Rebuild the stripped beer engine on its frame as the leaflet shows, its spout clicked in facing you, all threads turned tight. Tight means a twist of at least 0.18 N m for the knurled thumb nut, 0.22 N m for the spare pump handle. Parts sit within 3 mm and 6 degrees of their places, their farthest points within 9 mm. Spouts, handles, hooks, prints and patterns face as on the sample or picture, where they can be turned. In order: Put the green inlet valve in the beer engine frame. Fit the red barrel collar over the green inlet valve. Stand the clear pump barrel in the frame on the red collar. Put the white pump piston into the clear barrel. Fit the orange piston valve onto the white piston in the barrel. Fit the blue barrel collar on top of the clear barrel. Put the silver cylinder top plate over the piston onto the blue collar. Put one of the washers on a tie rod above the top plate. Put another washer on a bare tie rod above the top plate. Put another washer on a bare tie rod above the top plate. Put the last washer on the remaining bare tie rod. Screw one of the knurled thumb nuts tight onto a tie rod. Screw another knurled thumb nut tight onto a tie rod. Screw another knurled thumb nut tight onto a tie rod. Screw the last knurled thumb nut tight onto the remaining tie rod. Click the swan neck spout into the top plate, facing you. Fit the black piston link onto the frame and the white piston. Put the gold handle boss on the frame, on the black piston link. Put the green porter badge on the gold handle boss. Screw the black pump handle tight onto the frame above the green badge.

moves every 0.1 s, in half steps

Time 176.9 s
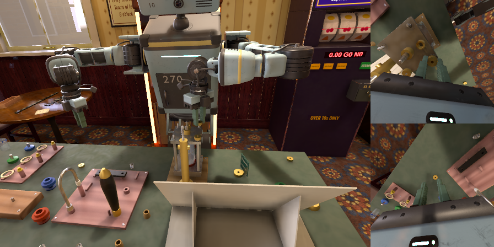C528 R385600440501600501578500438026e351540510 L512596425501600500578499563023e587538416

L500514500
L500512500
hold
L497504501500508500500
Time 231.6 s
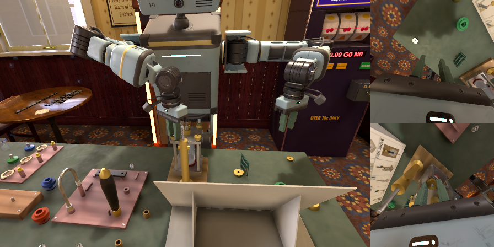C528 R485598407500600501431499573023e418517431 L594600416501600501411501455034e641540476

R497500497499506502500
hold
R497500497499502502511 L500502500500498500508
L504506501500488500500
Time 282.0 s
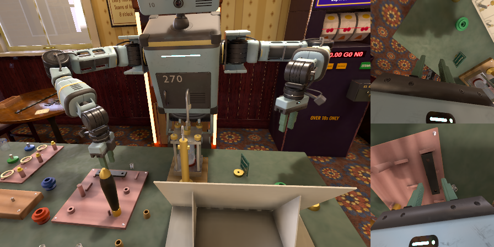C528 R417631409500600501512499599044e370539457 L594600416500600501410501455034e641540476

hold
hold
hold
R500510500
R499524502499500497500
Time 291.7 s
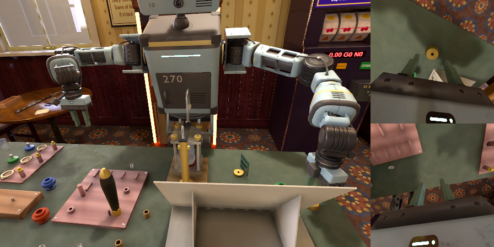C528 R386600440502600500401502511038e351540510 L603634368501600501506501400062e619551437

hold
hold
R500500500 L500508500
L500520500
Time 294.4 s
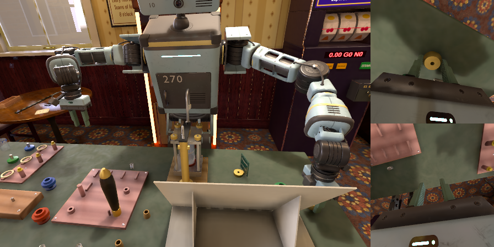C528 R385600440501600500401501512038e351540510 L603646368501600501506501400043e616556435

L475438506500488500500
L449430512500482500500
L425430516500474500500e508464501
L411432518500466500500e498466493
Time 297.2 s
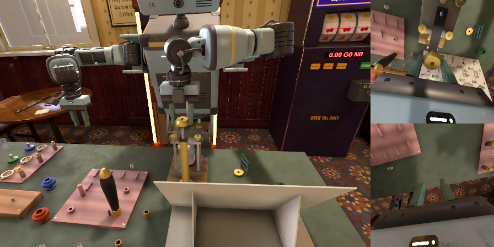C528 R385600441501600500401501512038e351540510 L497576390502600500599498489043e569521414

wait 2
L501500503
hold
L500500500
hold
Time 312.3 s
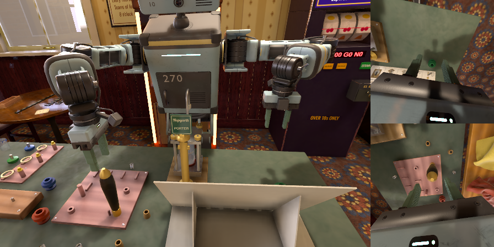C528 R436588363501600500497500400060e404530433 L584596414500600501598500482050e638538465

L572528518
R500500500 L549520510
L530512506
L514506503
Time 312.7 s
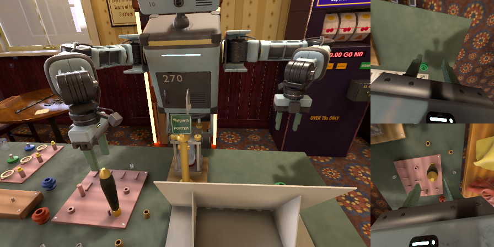C528 R436588363501600500497500400060e404530433 L594600416500600501598500482050e641540476

hold
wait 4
L498498499
hold
hold
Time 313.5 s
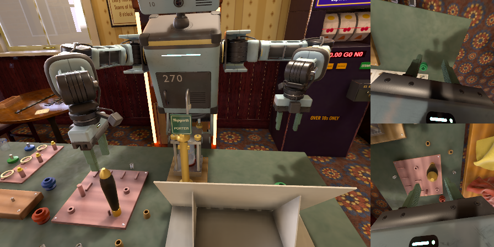C528 R436588363501600500497500400060e404530433 L594600416500600501598500482050e641540476

hold
R500510500
R500522500
R498542499499500502500
R497560501
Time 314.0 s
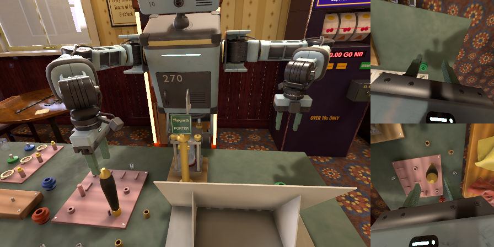C528 R436593363500600500497500400060e404532432 L594600416500600501598500482050e641540476

R499572502
R500572500
R502564501
R502552501
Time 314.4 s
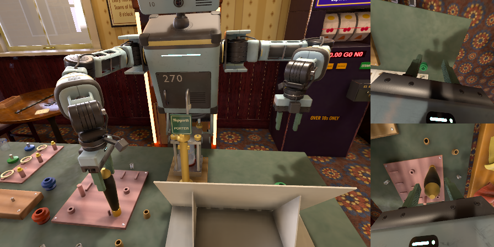C528 R436608363500600500497500400060e405540432 L594600416500600501598500482050e641540476

R500536500
R498522499
R498510499
hold
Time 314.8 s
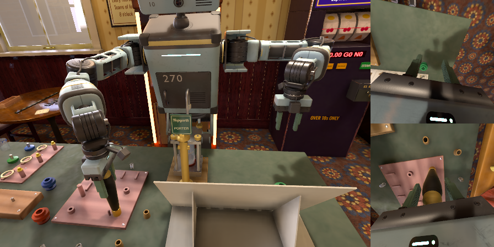C528 R436614363500600500497500400060e405543431 L594600416500600501598500482050e641540476

hold
R502500501500500500460
R500500500500500500460
R500500500500500500460
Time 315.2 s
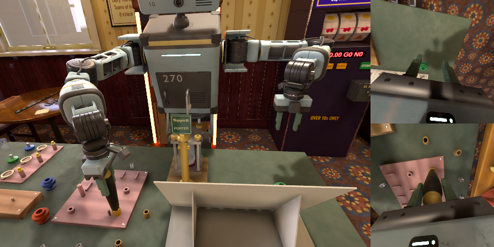C528 R436614363500600500497500400041e405543431 L594600416500600501598500482050e641540476

R500500500500500500460
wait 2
R500490500
R500476500
R500450500 L500500500
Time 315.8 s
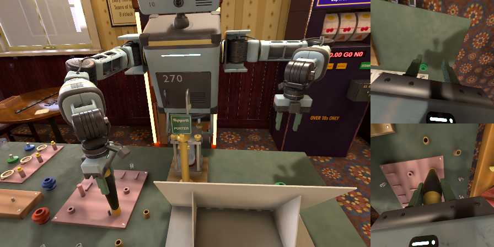C528 R436613363500600500497500400040e405542432 L594600416500600501598500482050e641540476

R501430504500496500500
R509412516500484500500
R519402532500472500500
R528400548500460500500e471438517
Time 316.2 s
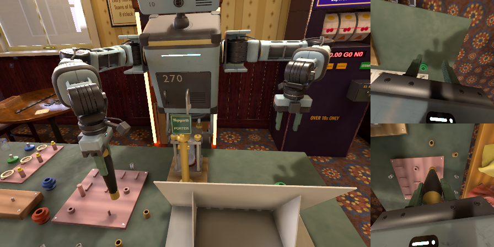C528 R438597365500600500505500400040e401532434 L594600416500600501598500482050e641540476

R538404557500448500500e475442519
R543406559500442500500e483448518
R549404555500440500500e495452513
R552410552502440501500e508454509
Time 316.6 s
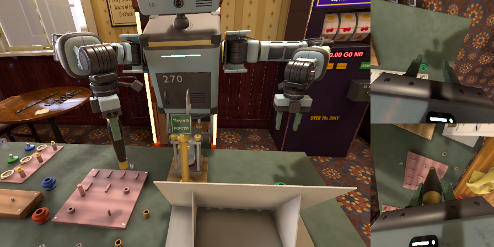C528 R446576377500600499543499410040e397521437 L594600416500600501598500482050e641540476

R556410547502438501500
R558412541500438500500
R558414535500440500500
R562416530500442500500
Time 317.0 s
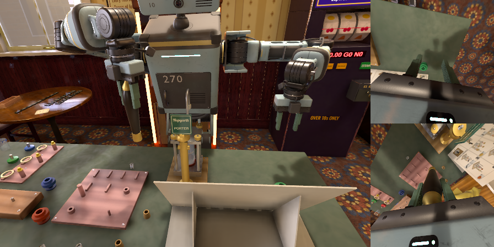C528 R460555388499600499582500443040e402512438 L594600416500600501598500482050e641540476

R564414524500442500500
R566414518502440501500
R569416513502440501500e571454501
R573424508500440500500e580448506
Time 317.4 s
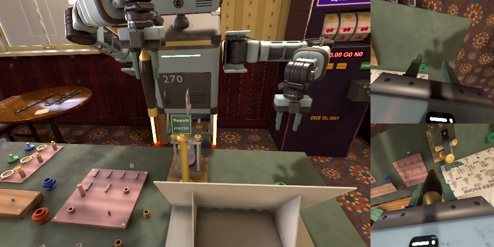C528 R474536393500600500599501485040e415503437 L594600416500600501598500482050e641540476

R573434504500440500500e585452510
R570458499500444500500e582470507
R563480494500452500500e573488502
R549508493500462500500
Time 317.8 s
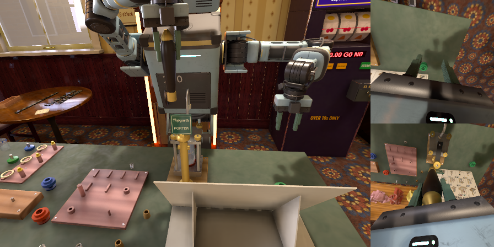C528 R488526393499600500597500523040e433496438 L594600416500600501598500482050e641540476

R534526495500474500500
R518532498500486500500
R509524499
R502514501
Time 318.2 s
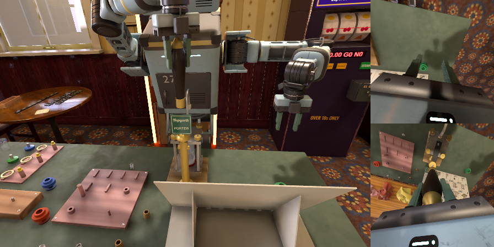C528 R495532392499600500592501539040e436499436 L594600416500600501598500482050e641540476

R500504500500500500500
hold
hold
R500504500
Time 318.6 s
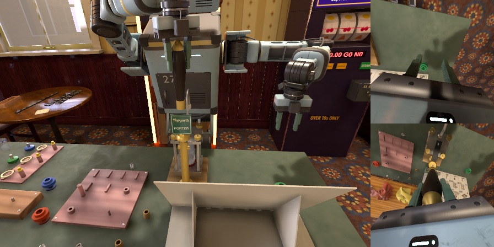C528 R495533392499600500592501539040e436500436 L594600416500600501598500482050e641540476

R500514500498500499500
R500528500
R500540500
R500544500
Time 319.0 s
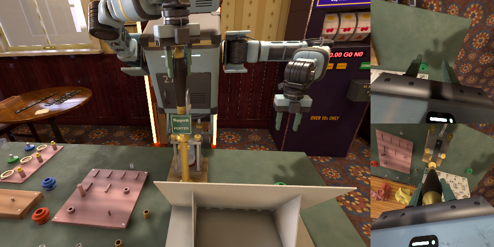C528 R495537392499600499592501539040e434502435 L594600416500600501598500482050e641540476

R500542500
R501532503
R501520503
R500508500
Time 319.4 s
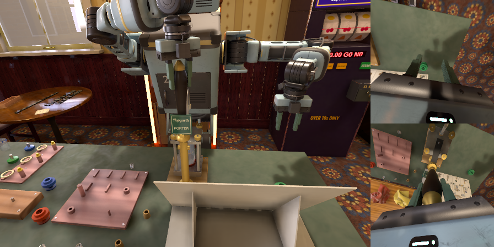C528 R495546392499600500592501539040e432505433 L594600416500600501598500482050e641540476

hold
hold
hold
R500504500
R500510500
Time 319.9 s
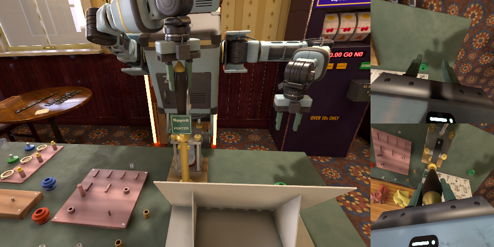C528 R495547392499600500592501539040e432506433 L594600416500600501598500482050e641540476

R498514499
R498512499
R500506500
hold
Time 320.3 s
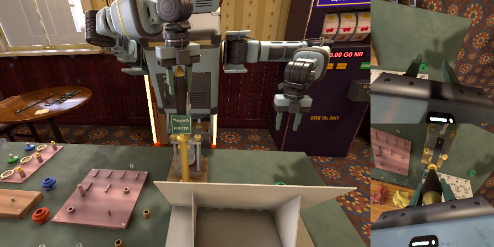C528 R495550391499600500592501539040e431507433 L594600416500600501598500482050e641540476

hold
R500504500
R500510500
R500514500
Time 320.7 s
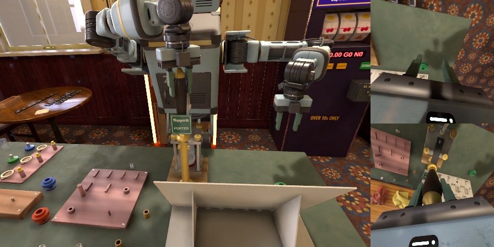C528 R495551391499600500592501539040e431508432 L594600416500600501598500482050e641540476

R500512500
hold
R500504500500508500500e499496502
R500504500501546498500e499490504
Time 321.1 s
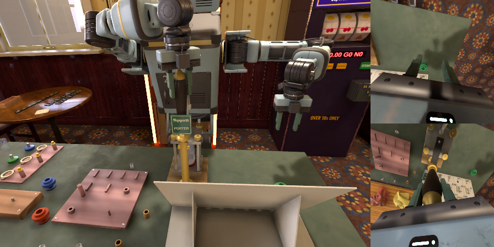C528 R495552391499600500595501533040e430508432 L594600416500600501598500482050e641540476

R500504500501586498500
R500504500501604498500
R502504501501608498500e501482509
R502504501499610497500
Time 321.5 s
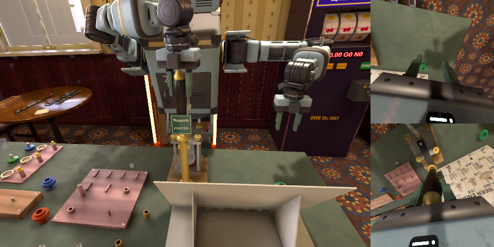C528 R495552391499600500591501458040e431504434 L594600416500600501598500482050e641540476

R502504501498610499500
R502504501498610499500e503482510
R502504501499608497500
R502504501498608499500e506476513
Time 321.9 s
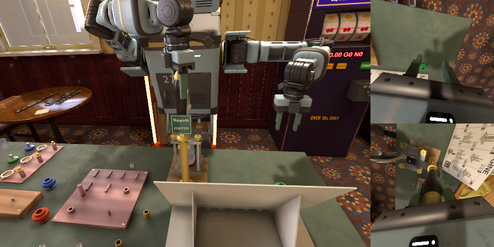C528 R495552391499600500531500405040e432501436 L594600416500600501598500482050e641540476

R502504501498608499500
R502504501498610499500
R502504501498608499500e511474517
R502504501497608501500
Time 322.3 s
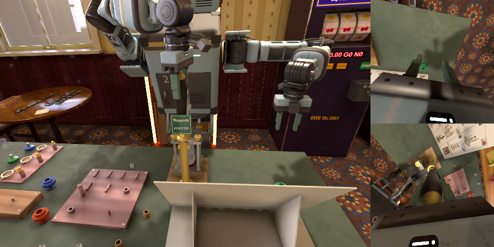C528 R495552391500600500460500408040e434495439 L594600416500600501598500482050e641540476

R501506503497608501500
R501506503499608502500
R501506503499608502500
R501506503499608502500e523476519
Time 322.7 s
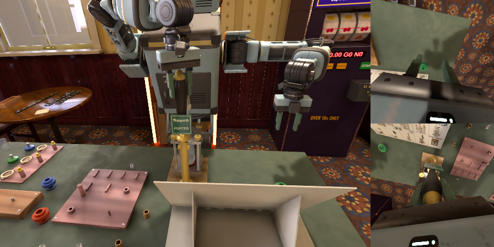C528 R495552391500600500403500476040e437491442 L594600416500600501598500482050e641540476

R501506503499608502500
R501506503501610503500
R501506503501608503500
R501506503501606503500e531480519
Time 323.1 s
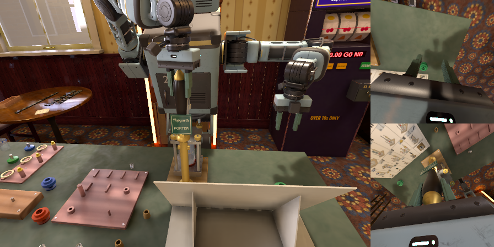C528 R495552391500600499416500555040e441486446 L594600416500600501598500482050e641540476

R501506503501604503500e521488512
R501506503501604503500e509498503
R501506504501604503500e506502500
R501506504501602503500e504502499
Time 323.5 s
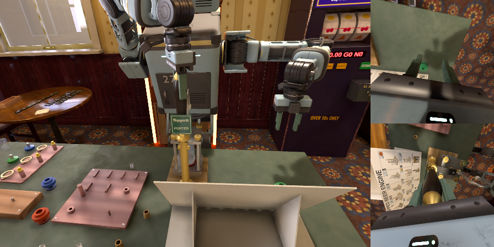C528 R495552391500600499480501598040e444485448 L594600416500600501598500482050e641540476

R501506504501602503500
R501506504501572503500
R501506504502530501500
hold
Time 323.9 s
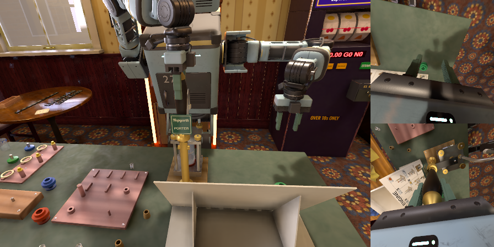C528 R495552391500600499522501598040e446483449 L594600416500600501598500482050e641540476

R501506504502500501500
R501508504502500501512
hold
hold
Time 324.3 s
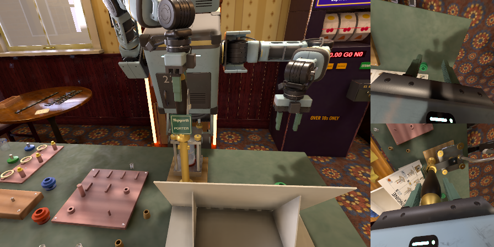C528 R495553392499600500522500598052e446484449 L594600416500600501598500482050e641540476

hold
R501498498500498500500
R502500501500468500500e475518479
R502500501500426500500e447542457
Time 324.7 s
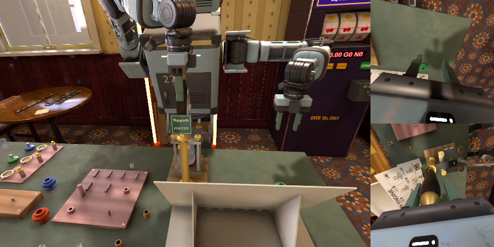C528 R495553392499600500504500600052e444485447 L594600416500600501598500482050e641540476

R497498497501404498500e449546457
R496498494501398498500
R500500500500398500500
R502500501500398500500
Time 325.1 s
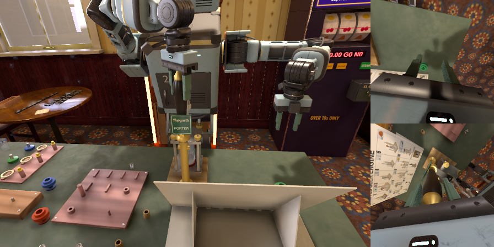C528 R495553391499600500441499581052e436493440 L594600416500600501598500482050e641540476

R502500501500396500500
R500500500500396500500
R498500499500398500500
R498500499500398500500
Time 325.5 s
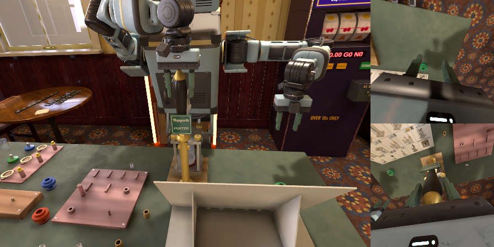C528 R495553392499600500400499505052e433498437 L594600416500600501598500482050e641540476

R500500500500396500500
R501500498500396500500
R501502498500398500500
R500500500500398500500e499504497
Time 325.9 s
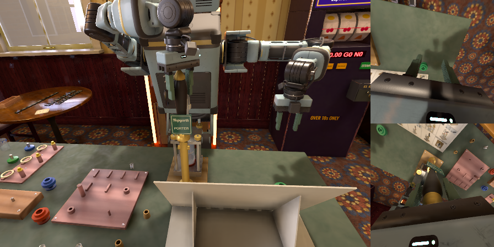C528 R495553391499600499426499433052e431503435 L594600416500600501598500482050e641540476

R500500500500396500500
R502498501500396500500
R500500500500398500500
R498502499500398500500
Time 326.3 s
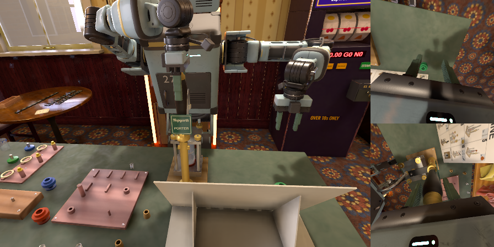C528 R495553391500600499494499400052e430505433 L594600416500600501598500482050e641540476

R500502500499396502500
R500500500499396502500e500514494
R502498501502396501500
R500500500502398501500
